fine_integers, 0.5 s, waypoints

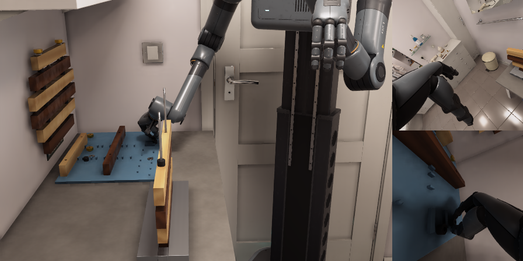R 128 -561 31, -54 -7 -84, -9 -99 14, 6, tips 16 30 124, 25 60 125, 6 44 70, -13 40 62. L 509 216 464, 0 0 -100, -94 -33 0, 96, tips 17 13 122, 29 -106 123, 6 -107 125, -18 -107 121. Camera 1424 490 627, -79 -51 -33, -54 84 -2
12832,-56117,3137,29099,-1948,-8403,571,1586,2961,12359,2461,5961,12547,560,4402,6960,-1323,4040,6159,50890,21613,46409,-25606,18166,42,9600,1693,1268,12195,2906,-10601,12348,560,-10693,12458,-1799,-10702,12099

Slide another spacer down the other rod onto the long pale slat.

13371,-55711,5805,29082,-1687,-8375,0,1673,3474,12262,2367,5406,12386,560,4402,6714,-1320,4087,6011,50900,21599,46408,-25613,18157,41,9600,1693,1268,12195,2906,-10601,12348,560,-10693,12458,-1799,-10702,12099
